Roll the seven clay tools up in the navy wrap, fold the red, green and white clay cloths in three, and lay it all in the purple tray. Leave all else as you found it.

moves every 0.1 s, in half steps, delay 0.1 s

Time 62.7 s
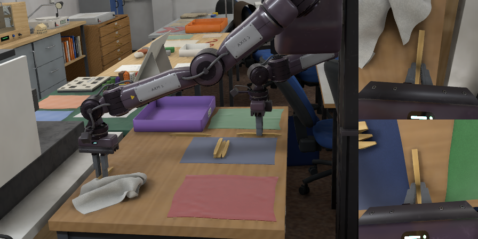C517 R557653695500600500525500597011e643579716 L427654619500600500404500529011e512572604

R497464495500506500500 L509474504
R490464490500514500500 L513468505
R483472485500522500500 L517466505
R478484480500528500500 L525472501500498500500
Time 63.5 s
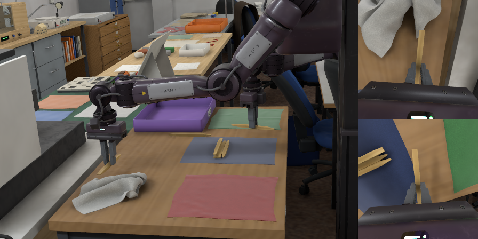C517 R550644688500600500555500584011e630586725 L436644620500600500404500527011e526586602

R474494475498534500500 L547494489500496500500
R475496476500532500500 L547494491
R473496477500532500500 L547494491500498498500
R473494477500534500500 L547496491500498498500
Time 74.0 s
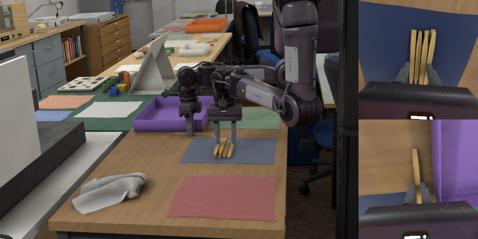C517 R495654706500600499525501597012e585600701 L525649664500600500402500520040e570600586

hold
R502500500500500500497
hold
hold
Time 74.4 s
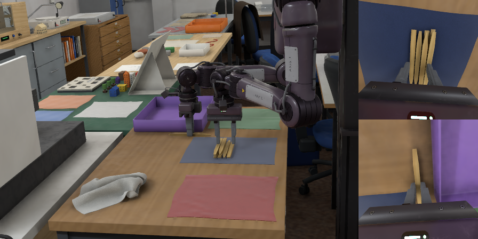C517 R495654707501600500525500597011e585600702 L525649664500600500402500520040e570600586

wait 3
R502496498 L500496500
R502490498 L500490498
R504476497e494500489 L501480496
R505464497 L503472493
R504458497 L501466496e500500500
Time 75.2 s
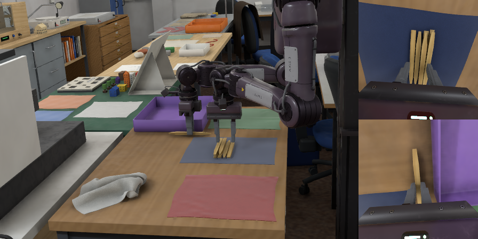C517 R496652706501600500525500597011e585600701 L525647663500600500402500520040e570600586

R504460497 L501466496e500500502
R502472498 L501476496
R502486498 L502488498
R502494498
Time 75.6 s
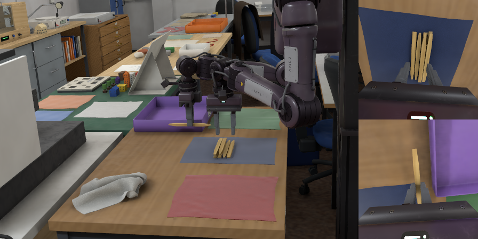C517 R496644706500600500525500597011e585600698 L525640663500600500402500520040e569600586

hold
R502498500
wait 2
L499498494
L496498489500504500500
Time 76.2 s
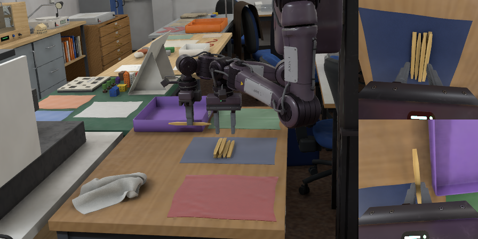C517 R496643706501600500525500597011e584600698 L524640663500600500402500520040e569600586

L489498474500512500500
L479498457500518500500
L470498443500524502500
L464498432500530502500
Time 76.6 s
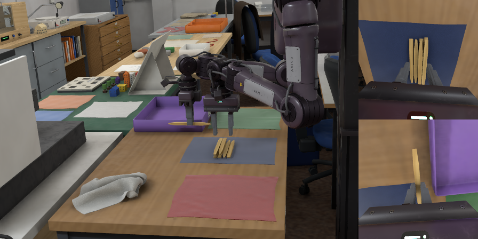C517 R496643706501600500525500597011e584600698 L521639656500600500405500530040e573600583

L461496428500532500500
L463496428500532500500
L463496428500532500500
R504498497500504502500 L462496432498532500500
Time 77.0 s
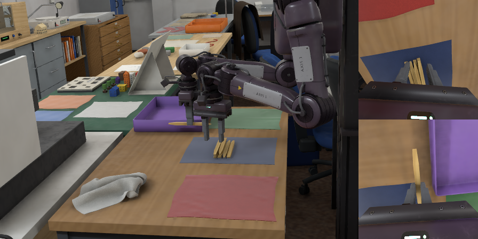C517 R496643706501600500525500597011e584600698 L513639642500600500413500550040e579599582

R509496494500512502500 L464498442498532500500
R515496493500518500500 L466498454498532500500
R518496490500526500500 L471500469500532500500
R522494487500532500500 L474500481500532502500
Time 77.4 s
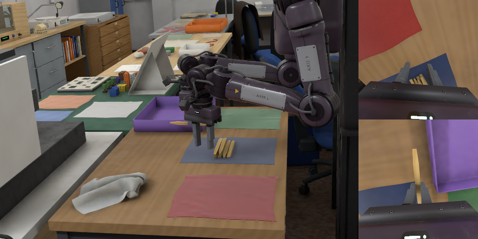C517 R498643705500600500532500595011e586600698 L505639629500600500428500570040e582599585

R522492485500534500500e515500495 L475500487500532502500
R522494485500534500500 L475502489498532500500
R522494485500534500500 L475502489498532500500
R524494485500534498500 L475500489500532500500
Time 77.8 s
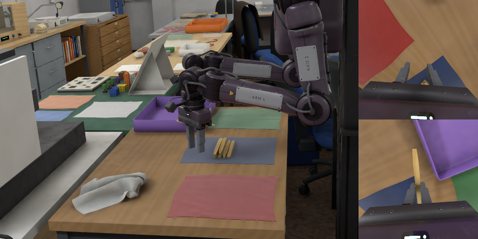C517 R502642702500600500555500583011e591600698 L499639625500600500448500585040e580600590

R524494485500534500500 L476500491500532500500
R523494481500534500500 L476502491500532502500
R523496473500534500500 L477502488500532502500
R525498464500534500500 L477500488500532500500
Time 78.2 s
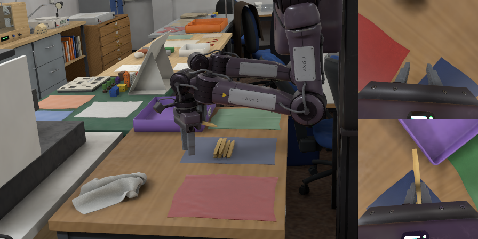C517 R507640697500600500578500563011e597600700 L492640623500600500474500597040e576600594

R526500458500534500500 L480500490500528500500
R526502456500534500500 L484500491500520500500
R527502454500534500500 L491500496500512500500
R527500452500534500500 L496498499500506502500
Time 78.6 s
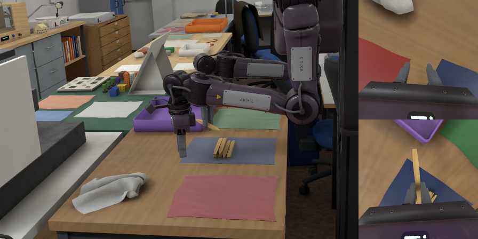C517 R513641688500600500591500541011e601600704 L488640620500600500492500600040e573600596

R527500452498534500500
R525502454498534500500
R525502454500536500500
R525500454500534500500
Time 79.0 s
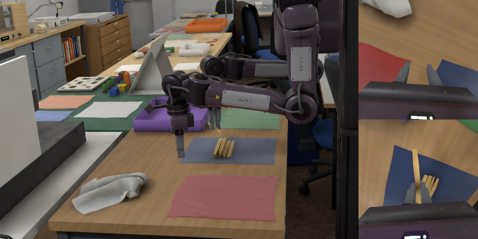C517 R518641678500600500599500515011e603600708 L487640620499600500494500600040e573600596

R527500452500534500500
R525502454500534500500
R523508463500528500500
R518512470500522500500
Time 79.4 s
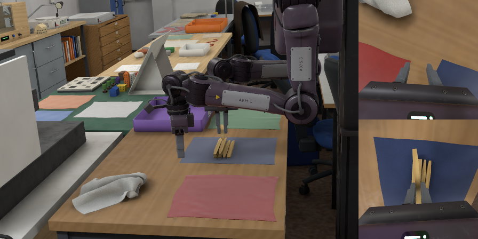C517 R523642668500600500599500489011e601599712 L487640620499600500494500600040e573600596

R511518482498514500500
R504524491498506500500
R503524495
R504518499
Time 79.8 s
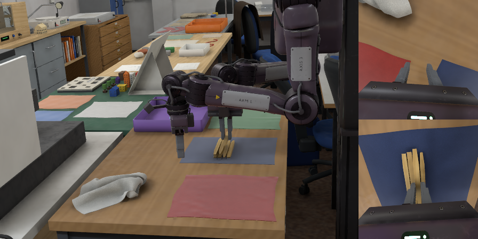C517 R525647664500600500598500480011e601599712 L487640620499600500494500600040e573600596

R502512502
R502506500
hold
hold
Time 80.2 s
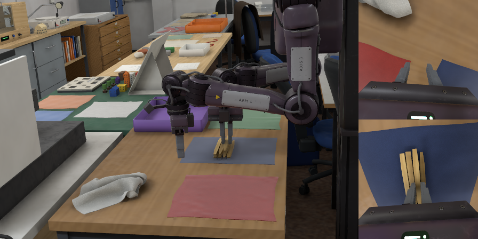C517 R525649664500600499598500480011e602599711 L487640620499600500494500600040e573600596

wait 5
R502500502500500500511
hold
hold
hold
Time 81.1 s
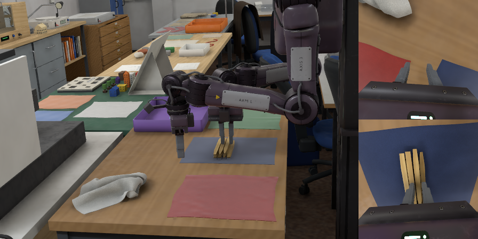C517 R525649664500600499598500480022e602599711 L487640620499600500494500600040e573600596

hold
hold
hold
R502494500
R500488500
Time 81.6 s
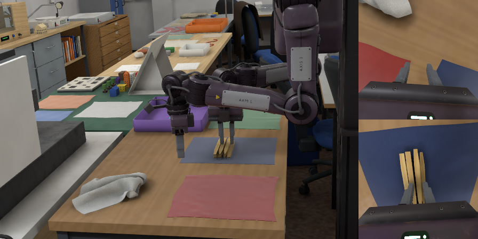C517 R525649664500600499598500480022e602599711 L487640620499600500494500600040e573600596

R498478502500498500500
R497468505500492500518
R494470509500484500500
R489480515500476500500
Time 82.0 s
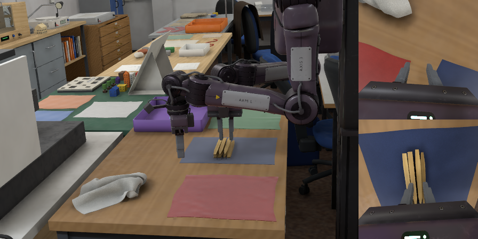C517 R525644665500600499599500485022e601599712 L487640620499600500494500600040e573600596

R486492519500472498500
R482500522500468498500
R482502522500466498500
R484502522500466500500
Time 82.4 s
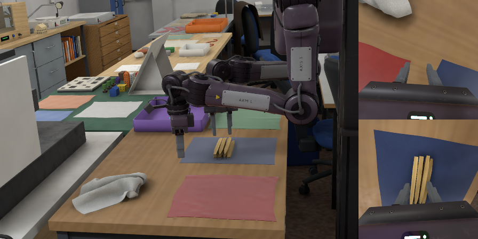C517 R521642668501600499600499504040e601600709 L487640620499600500494500600040e573600596

R484502524500466500500
R482502524500466498500 L502498502
R482502522500468498500 L503500504
R482502522500468500500 L503500505500502500500
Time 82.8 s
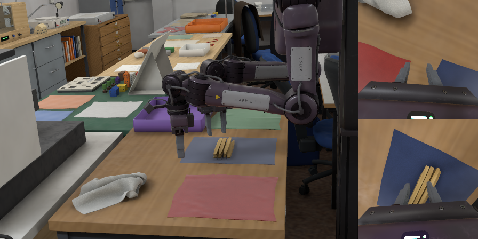C517 R516643674503600499594497533040e599600704 L487640621499600500494500600040e573600596

R482502522498466500500 L503504516500506498500
R482500522498466498500 L504506530499510496500
R482502524500466498500 L507510545497512496500
R482502524500466500500 L507514556499514496500
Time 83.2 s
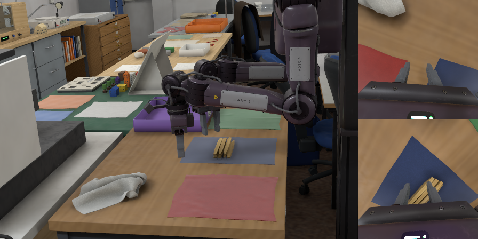C517 R512644679504600499582497557040e597600701 L488641626501600500499500600040e571600597

R482502522498468500500 L508516560499516496500
R482502522498468500500 L508514562499518496500
R482500522498466500500 L508514560501518496500
R482502522498466498500 L509518555501516496500
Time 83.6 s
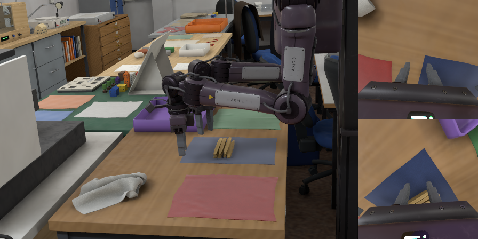C517 R508644684504600499565498576040e594600698 L489645639505600498512501599040e566600600

R484502522500468498500 L507522544499512496500
R484502522500466500500 L504522530500508498500
R482500522498466500500 L505522515
R484502520498468498500 L503520504502502500500
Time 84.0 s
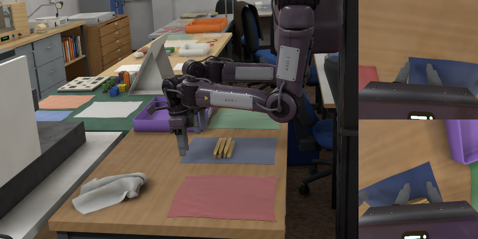C517 R503645689506600499543498590040e589600697 L490650648507600498520501598040e563600601

R483504518498470498500 L502514498
R487510517498474500500
R492516512500484500500 L502500500
R497522507500492500500 L502500500
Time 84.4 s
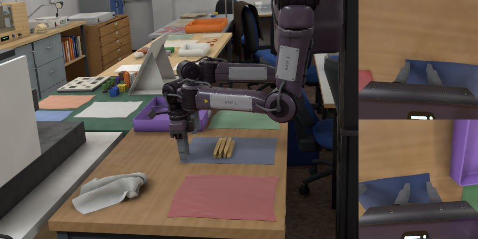C517 R500646693507600498524500597040e586600696 L490653648507600498521500598040e563600601

R500524502
R502522502
R502514500
hold
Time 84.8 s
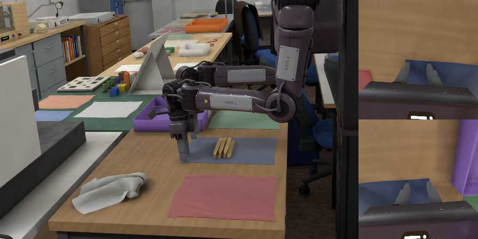C517 R500652694507600499521500598040e585600698 L490653648507600498521500598040e563600601

R500500500
hold
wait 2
R502502498500498500500 L502502500
R503506495 L502504500
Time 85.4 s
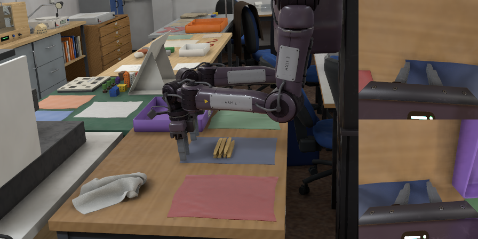C517 R499653694507600499521500598040e585600698 L490653648507600498521500598040e563600601

R503508495 L502504500
R502506498 L502504500
R502502500 L502504500500498502500
R502500500
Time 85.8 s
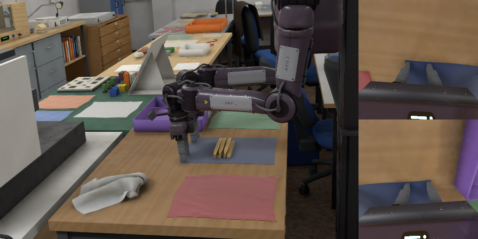C517 R499654693507600499520500598040e585600698 L490654648507600498521500598040e563600601

L502498500500500500500
hold
hold
hold
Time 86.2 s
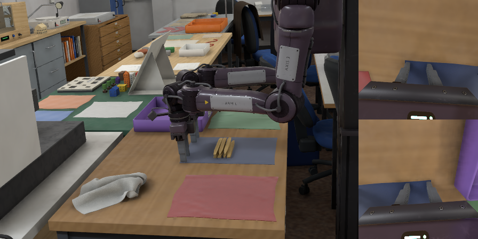C517 R499654693507600499520500598040e585600698 L490654648507600498520500598040e563600601

hold
hold
R502502500 L502502498
L502504498
R502504500 L502506500
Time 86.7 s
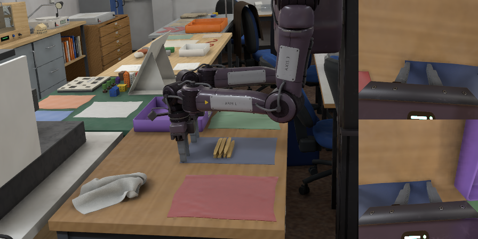C517 R499654693507600499520500598040e585600698 L490654648507600498520500598040e563600601

hold
hold
R502504500500500500495 L502506500500500500495
R502504498 L502504500
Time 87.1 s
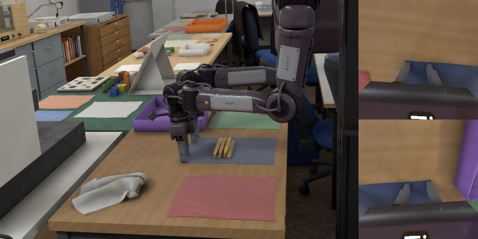C517 R499654693506600499520500598040e585600698 L490654648506600499520500598040e563600601

R501504496500500500490 L502504502500500500490
R501504496500500500490 L503504504500500500490
R501504496500500500493 L503504504500500500490
R501504496 L505504503500500498497
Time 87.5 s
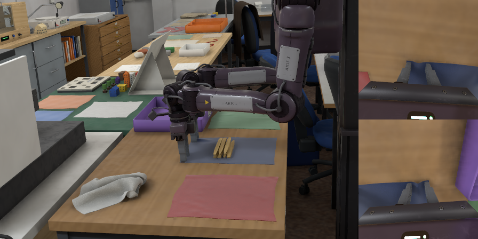C517 R499654692506600499520500598026e585600698 L490654649506600499520500598030e563600601

R501504496500500498497 L505504503500500498492
R501502496 L503506504
R501504496500500500496 L503506504500500500492
R501504494 L505506503
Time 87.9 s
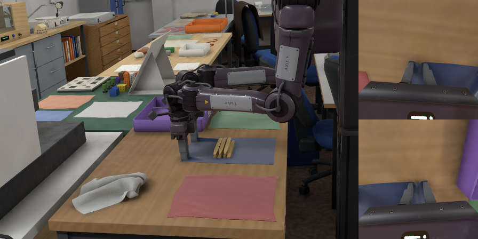C517 R499654692507600499520500598019e585600698 L490654649506600499520500598018e562599601

R501504494500500500496 L505506503500500500497
R501504494 L505508503
R501504496500498500496 L505508503500500498496
R501504496 L505508505
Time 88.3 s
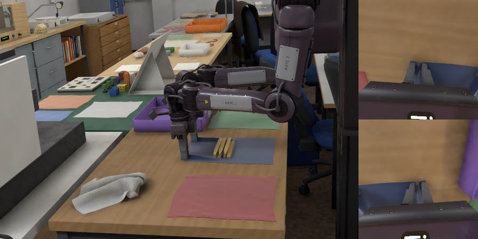C517 R499654691506600499520500598015e585600698 L490654650506600499520500598015e562599601

R501506496500500498497 L505506505500500498497
R501506494
R501506496500500500497 L505506503500500500497
R501504494
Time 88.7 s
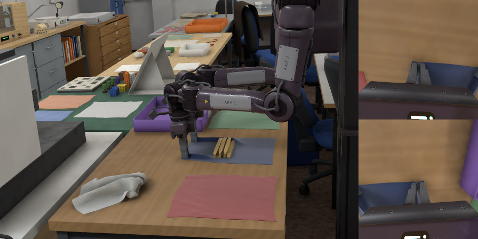C517 R499654690507600499520500598007e584600698 L490654651506600499520500598007e562599602

R503504495 L507506503
R501504494 L507506505
hold
R503506495 L505506503
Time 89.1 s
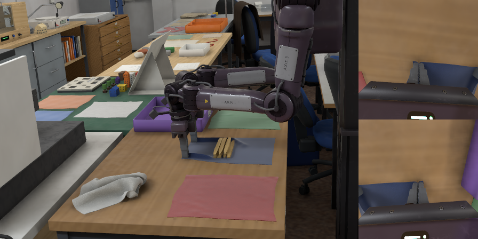C517 R498654689506600499520500598002e584600698 L491654652506600499520500598002e562599602

hold
R502504498
hold
hold
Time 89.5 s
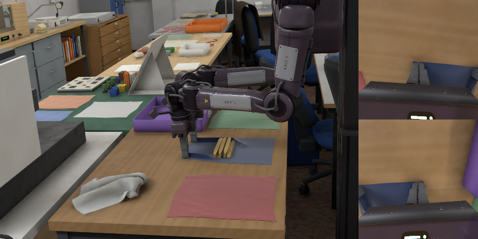C517 R498654689506600499520500598002e584600698 L491654652506600499520500598002e562599602

hold
hold
hold
hold
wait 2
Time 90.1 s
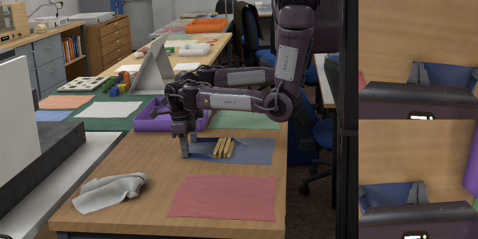C517 R498654689506600499520500598002e584600698 L491654652506600499520500598002e562599602

hold
hold
hold
hold
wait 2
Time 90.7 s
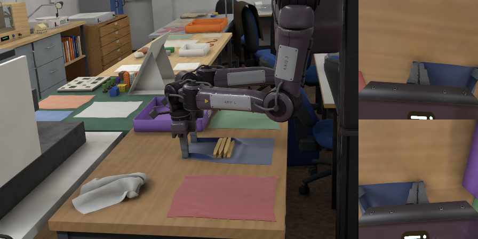C517 R498654689506600499520500598002e584600698 L491654652506600499520500598002e562599602

hold
hold
hold
hold
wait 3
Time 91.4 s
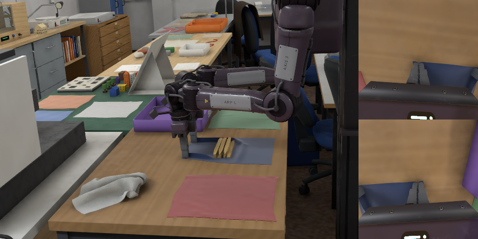C517 R498654689506600499520500598002e584600698 L491654652506600499520500598002e562599602

hold
hold
hold
hold
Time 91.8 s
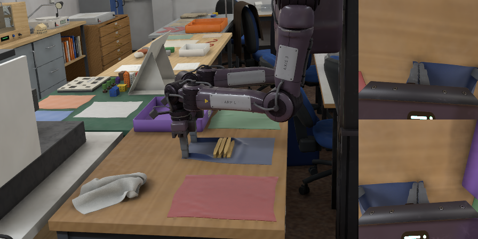C517 R498654689506600499520500598002e584600698 L491654652506600499520500598002e562599602

hold
hold
hold
R504502499 L504504499
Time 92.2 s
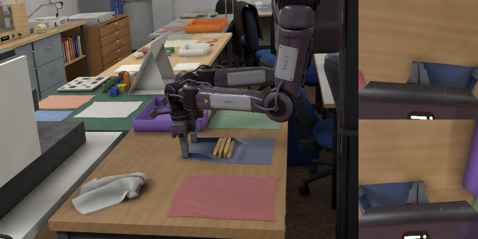C517 R498654689506600499520500598002e584600698 L491654652506600499520500598002e562599602

R504498499 L506500499
R507488496501500504500 L510488498500502502500
R509474496502500508500 L512474498502502508500
R516464497502500512500 L516464497502500512500
